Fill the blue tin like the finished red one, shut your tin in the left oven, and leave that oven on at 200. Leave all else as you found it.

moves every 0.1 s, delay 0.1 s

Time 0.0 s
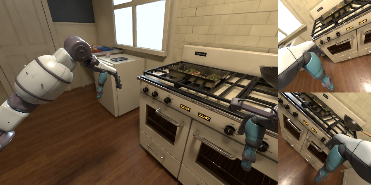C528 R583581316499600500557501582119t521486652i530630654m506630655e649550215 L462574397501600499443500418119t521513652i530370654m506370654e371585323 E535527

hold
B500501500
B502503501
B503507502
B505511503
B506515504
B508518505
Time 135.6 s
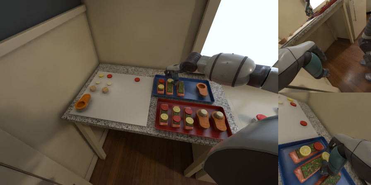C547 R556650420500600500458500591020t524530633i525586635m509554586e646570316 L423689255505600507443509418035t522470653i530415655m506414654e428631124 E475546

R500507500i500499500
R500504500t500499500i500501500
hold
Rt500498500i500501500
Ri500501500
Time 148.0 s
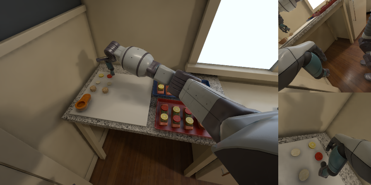C547 R444644443500600499458501591030t524523635i524593637m509554593e550595353 L423689256505600507443508418035t522470653i530415655m506414654e428631125 E475546

hold
hold
hold
R500514500
R500526500
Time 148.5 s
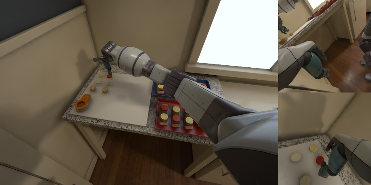C546 R441645444500600500458500591030t524523635i524593637m509554593e546595353 L423689256505600507443509418035t522470653i530415655m506414654e428631125 E475546

R500531499
R500522500
R500516500e500503498
R500515499
R500509499
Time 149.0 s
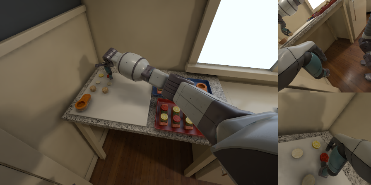C547 R441655444500600500458500591030t524523635i524593637m509554593e544599351 L423689256505600507443509418035t522470653i530415655m506414654e428631124 E475546

hold
R500504499
Rt500502499i500498499
Rt500505498i501495499
hold
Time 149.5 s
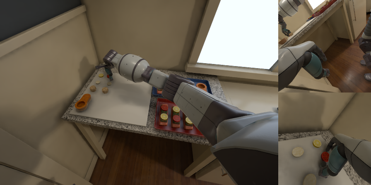C546 R441657444499600501458499591030t524523635i524593636m509554593e545599351 L423689256505600507443509418035t522470653i530415655m506414654e428631125 E475546

Ri501495500
Rt500504500i501496500
Ri500496500
Ri500496501
Rt500499500i500500501m500500499
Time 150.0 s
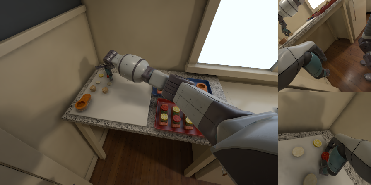C546 R441658444500600500458500591020t524530633i525586635m509554593e545599351 L423689256505600507443509418035t522470653i530415655m506414654e428631125 E475546

Ri500499500m500500497
Rt500502499i500498499m500499496
Ri500498500m500500496
Rm500500497
Rm500501497
hold
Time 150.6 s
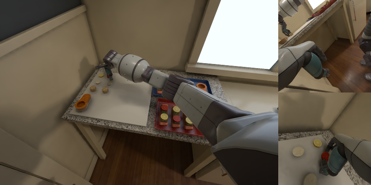C546 R441658444500600500458500591020t524530633i525586634m509554588e545599351 L423689256505600507443509418035t522470653i530415655m506414654e428631125 E475546

R500499500i500498500
R500493500
R500483500
R500471501
R506466499
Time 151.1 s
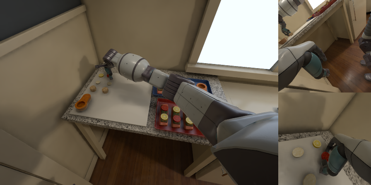C547 R441655444500600500458500591019t524530633i525586635m509555586e545598351 L423689255505600507443509418035t522470653i530415655m506414654e428631124 E475546

R517464497
R532472494
R546483491e550498500
R557496489e559502495
R563501488e563502491
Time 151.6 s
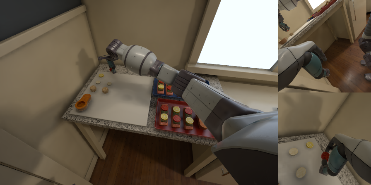C546 R449641443500600501458499591019t524530633i525586635m509555586e559595353 L423689256505600507443509418035t522470653i530415655m506414654e428631125 E475546

R565502488
R565501487
R565501487
R565502487
R566502488e559488479
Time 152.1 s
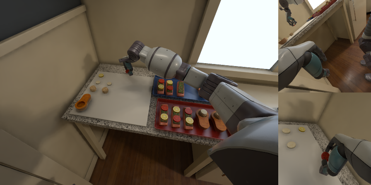C546 R483640436500600501458499591019t524530633i525586635m509555586e589596347 L423689255505600507443509418035t522470653i530415655m506414654e428631124 E475546

R566502487e558484478
R566501488
R565502487
R565501487
R565500487
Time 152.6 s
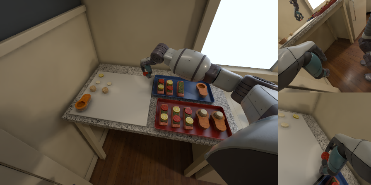C546 R512641430500600501458499591019t524530633i525586635m509555586e618589335 L423689255505600507443509418035t522470653i530415655m506414654e428631124 E475546

R565501488
R565501488
R565501488
R564501487
R562501488
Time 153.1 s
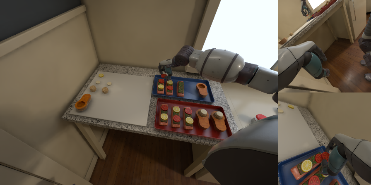C546 R548641424500600500458500591019t524530633i525586635m509555586e641574320 L423689256505600507443509418035t522470653i530415655m506414654e428631124 E475546

R559500488
R550500490
R538501492
R524501496
hold
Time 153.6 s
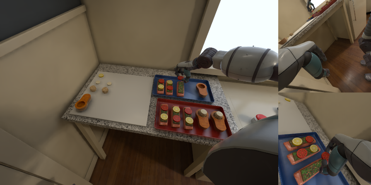C546 R574642419500600500458500591019t524530633i525586635m509555586e654555309 L423689256505600507443509418035t522470653i530415655m506414654e428631125 E475546

hold
hold
R500500500
hold
hold
R501500499
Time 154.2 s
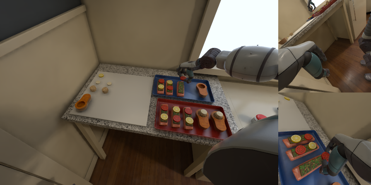C546 R577642418500600500458500591019t524530633i525586635m509555586e655553307 L423689256505600507443509418035t522470653i530415655m506414654e428631125 E475546

hold
hold
hold
R499511500
R498521499
R498524499
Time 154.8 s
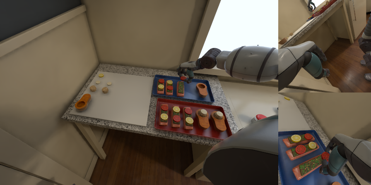C546 R577643418500600500458500591019t524530633i525586635m509555586e655554308 L423689256505600507443509418035t522470653i530415655m506414654e428631125 E475546

R499517500
R499513500
R499512499
R500508500i500499500
R500504500t500499500i500501500
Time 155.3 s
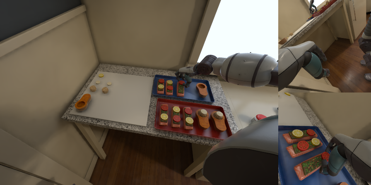C546 R577652418500600500458500591019t524530633i525586635m509555586e654558309 L423689256505600507443509418035t522470653i530415655m506414654e428631124 E475546

hold
Rt500498500i500501500
R500500500i500501500
Rt500497500i500503500
Rt500497500i499504500m500500503
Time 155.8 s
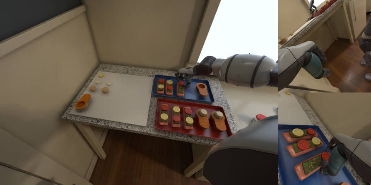C546 R576653418500600500458500591022t524529633i525587635m509555586e653559309 L423689256505600507443509418035t522470653i530415655m506414654e428631124 E475546

Rt500499500i500501500m500500505
Rt500497501i499503500m500500505
Ri500502500m500500504
Rt500498500
hold
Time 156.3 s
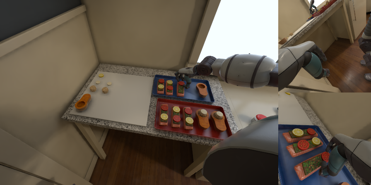C546 R577653418500600500458500591029t524524634i524592635m509554592e653559309 L423689256505600507443509418035t522470653i530415655m506414654e428631124 E475546

R500493500
R500484500
R495473501
R487468502t500499502i500501501
R471475505e492507511
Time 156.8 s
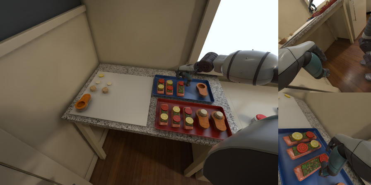C546 R575646418500600500458500591029t524524633i525592635m509554593e654556308 L423689256505600507443509418035t522470653i530415655m506414654e428631125 E475546

R455487509
R441499512
R435502514
R433502514
R433501513
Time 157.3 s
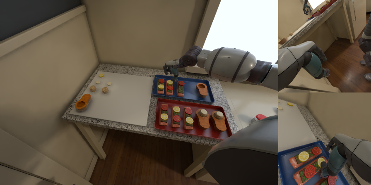C547 R550641423500600499458500591030t524523635i525593636m509554593e645569317 L423689255505600507443508418035t522470653i530415655m506414654e428631124 E475546

R433502512
R433502512
R432502513e450528530
R433502513e448523529
R433503513e445521527
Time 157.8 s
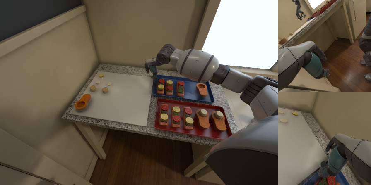C546 R520642428500600499458500591030t524523635i525593636m509554593e622587333 L423689255505600507443508418035t522470653i530415655m506414654e428631124 E475546

R433502513e443519524
R433502512e441515523
R433502512
R433502513
R434503513
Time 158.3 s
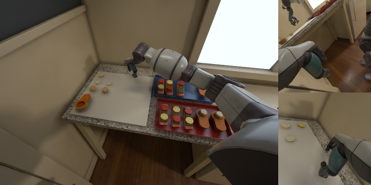C546 R483643435500600499458501591030t524523635i525593636m509554593e593596345 L423689256505600507443508418035t522470653i530415655m506414654e428631125 E475546

R434502513
R434502512e436498513
R433502512e435495511
R434502513e433492508
R436503513
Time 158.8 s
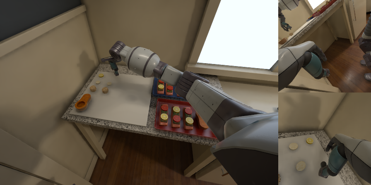C546 R450643441500600499458501591030t524523635i525593636m509554593e560596352 L423689255505600507443508418035t522470653i530415655m506414654e428631124 E475546

R440502512
R450502509
R462502507
R479501505
R492501503
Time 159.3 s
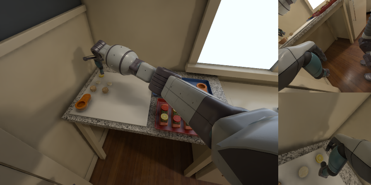C546 R424644446500600499458501591030t524523635i525593636m509554593e529591353 L423689255505600507443509418035t522470653i530415655m506414654e429631124 E475546

hold
hold
hold
hold
hold
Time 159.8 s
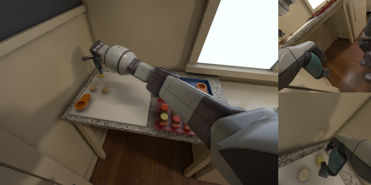C546 R423644446500600500458500591030t524523635i525593636m509554593e526590352 L423689255505600507443509418035t522470653i530415655m506414654e428631124 E475546

hold
R500500501
hold
R499500500
hold
hold
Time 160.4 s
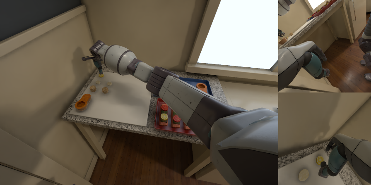C546 R423644446500600500458500591030t524523635i525593636m509554593e526590352 L423689255505600507443509418035t522470653i530415655m506414654e428631124 E475546

R500513500
R500525500
R500531499
R499523500
R499516500
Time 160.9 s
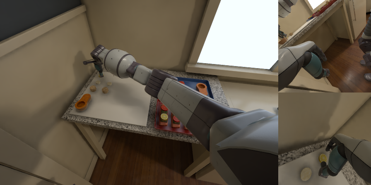C546 R423652446500600500458500591030t524523635i525593636m509554593e525593350 L423689255505600507443509418035t522470653i530415655m506414654e428631124 E475546

R499514499
R500510499
hold
Ri499501501
Rt500502498i500498499
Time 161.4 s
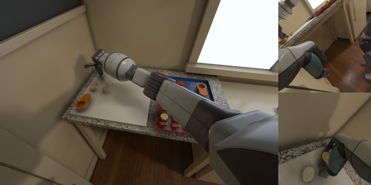C546 R423657446500600500458500591030t524523635i525593636m509554593e523595349 L423689256505600507443509418035t522470653i530415655m506414654e428631125 E475546

Rt500505498i500495499
hold
Ri500495501
Rt500504500i500496501
Ri500496501
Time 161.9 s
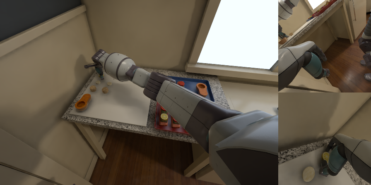C546 R423658446500600500458500591023t524528633i525588634m509554593e523595349 L423689255505600507443509418035t522470653i530415655m506414654e428631124 E475546

Rt500503500i500495500
Rt500499500i500499500
Ri500499499m500500497
Rt501502499i501498499m500499496
Ri500498500m500500496
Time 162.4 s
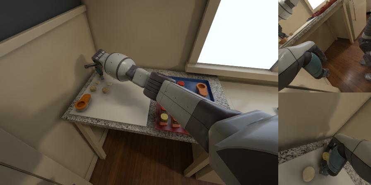C546 R423658446500600500458500591021t524528633i525585634m509555591e523595349 L423689255505600507443509418035t522470653i530415655m506414654e428631124 E475546

Rm500500496
hold
Rm500500498
R501498500
R501492500e504494504
R500482500
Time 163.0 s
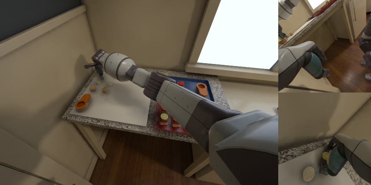C546 R423658446500600500458500591019t525530633i525586635m509554586e523595349 L423689255505600507443509418035t522470653i530415655m506414654e428631124 E475546

R500470500
R506466498
R518464495
R533472491500498500500
R548485487499495500500
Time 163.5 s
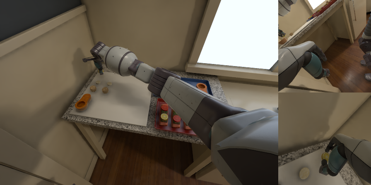C546 R426644445500600501458500591019t525530633i525585635m509554586e530591353 L423689256505600507443509418035t522470653i530415655m506414654e429631125 E475546

R558497484499493500500t499501500i500497499e570511500
R563501482499492500500
R564501481499493500500
R565502481498493500500
R565502480498493500500
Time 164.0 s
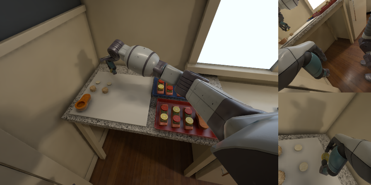C547 R453640437500600501449499586019t524530633i525585635m509554586e563596352 L423689256505600507443509418035t522470653i530415655m506414654e428631124 E475546

R565501481499493500500e569496485
R565502481499493500500e567492483
R566502481499494500500e565489480
R565502481499494500500
R565501481499493500500
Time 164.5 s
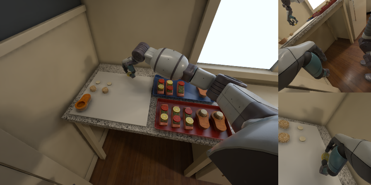C547 R485641428500600501439499579019t524530633i525585635m509554586e597594344 L423689255505600507443509418035t522470653i530415655m506414654e428631124 E475546

R565502481498493500500
R566501481498493500500
R566501481499494500500
R565502481499494500500
R565501481499493500500
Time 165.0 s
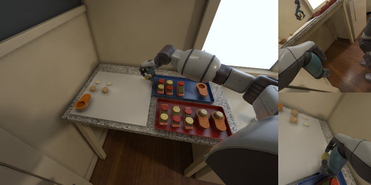C547 R514641420500600501431499573019t524530633i525585635m509554586e626585330 L423689256505600507443509418035t522470653i530415655m506414654e428631124 E475546

R565501481499493500500
R565501481499493500500
R566501482499494500500
R564501482499494500500
R560501483499494500500
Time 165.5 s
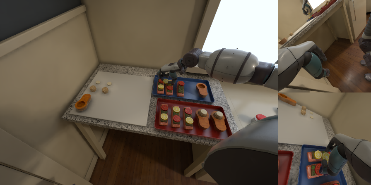C546 R549641409500600501423499564019t524530633i525585635m509554586e648565314 L423689256505600507443509418035t522470653i530415655m506414654e428631124 E475546

R551501485499495500500
R540501489499496500500
R525501493
R512500497
R503500500
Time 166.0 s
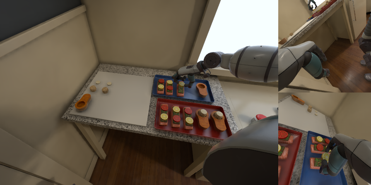C546 R572642403500600501418499558019t524530633i525585635m509554586e657548305 L423689256505600507443509418035t522470653i530415655m506414654e428631125 E475546

hold
hold
R501511500
R502521501
R502524501
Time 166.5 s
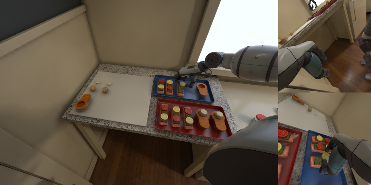C546 R573642403500600500418500558019t524530633i525585635m509554586e657548305 L423689256505600507443509418035t522470653i530415655m506414654e428631125 E475546

R501518501
R500514500
R500512499i500498500
R500507500t500501500i500499500
R500505500500499500500t500499500i500501500
